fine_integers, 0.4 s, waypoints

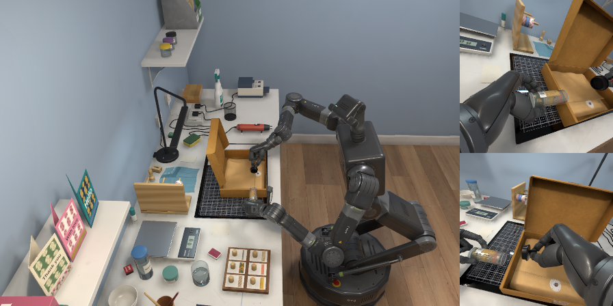R 536 -37 158, 21 47 -86, 98 -12 17, 0, tips 15 40 124, 17 52 126, 6 45 64, -10 43 57, -21 42 52. L 538 136 79, -2 -83 -56, -100 -2 7, 32, tips 16 -23 124, 25 -69 125, 7 -69 125, -10 -43 56, -22 -42 51. Base. Camera 494 1442 1436, 8 -78 -63, -100 -7 -5
53576,-3729,15790,-20851,-19222,-7244,0,1481,4035,12421,1652,5179,12572,639,4466,6409,-970,4291,5707,-2126,4168,5206,53825,13605,7936,16643,-15679,8068,3154,1642,-2259,12413,2491,-6918,12509,718,-6907,12513,-1022,-4300,5584,-2199,-4200,5089,0,0,0

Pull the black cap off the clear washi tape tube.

54023,-9958,15397,-20982,-17044,-4061,0,1614,4746,12220,1778,4442,12264,640,4464,6417,-977,4304,5680,-2087,4168,5231,53988,12227,3970,17306,-16630,7786,1697,2035,-6054,10911,2167,-4961,11896,585,-5015,11758,-1058,-4250,5557,-2158,-4199,5079,-1,-17,2
